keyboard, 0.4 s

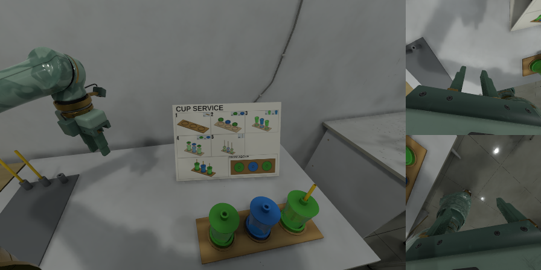R 398 305 -45, 1 100 0, 87 -1 -49, 102. L -290 303 336, 1 100 0, 93 -1 -37, 34. Base. Head 27 37. Camera 541, 0 60 80, 100 0 0

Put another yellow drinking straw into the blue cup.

L> a94 f1 w14 e1
